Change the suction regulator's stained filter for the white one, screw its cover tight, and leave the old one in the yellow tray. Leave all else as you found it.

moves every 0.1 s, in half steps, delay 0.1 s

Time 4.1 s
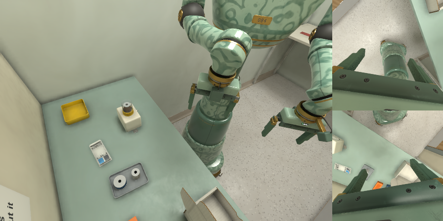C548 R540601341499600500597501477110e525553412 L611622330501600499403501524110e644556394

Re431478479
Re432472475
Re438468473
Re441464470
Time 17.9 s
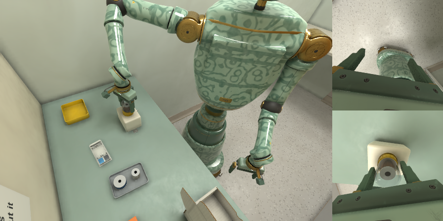C548 R458655389501600500426500568063e452555446 L611712330501600500403501524110e644647394

R502500501500606500500
R502500501502606501500e500500500
R500498500502608501500
R500498500499608502500
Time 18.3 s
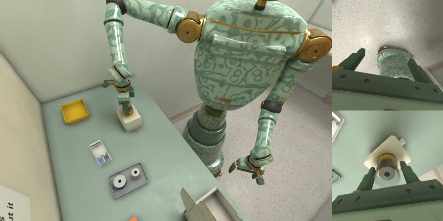C548 R459655389501600500499500600063e452554445 L611712330501600499403501524110e644647394

R500500500499606502500
R500500500500606500500
R500500500501606498500
R500500500502606501500
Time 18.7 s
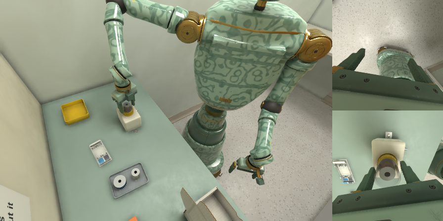C548 R458655389500600499572501569063e453553444 L611712330501600499403501524110e644647394

R500498500502608501500
R501498503500608500500
R500498500500606500500
R502500501500606500500
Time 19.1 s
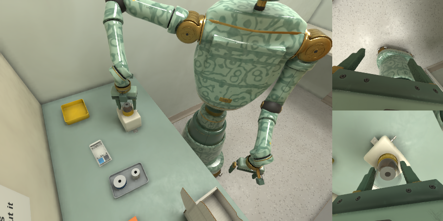C548 R458655389500600500600500494063e453551442 L611712330501600500403501524110e644647394

R500500500500606500500
R499500502502608501500
R500500500502608501500e500494496
R502500501499606502500
